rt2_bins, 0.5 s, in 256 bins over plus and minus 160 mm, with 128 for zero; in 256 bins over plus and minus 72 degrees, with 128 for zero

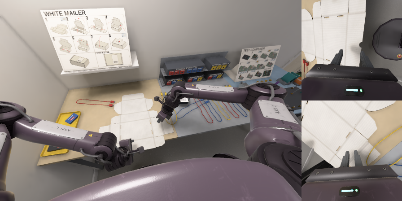R 426 -147 71, 2 26 -97, 65 -73 -19, 14. L 300 53 60, 39 -23 -89, -91 4 -41, 54. Base. Camera 130 -17 688, 60 -14 -79, -22 -98 0

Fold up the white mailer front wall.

0 136 202 113 130 149 64 222 127 129 128 128 127 128 147 128 128 128
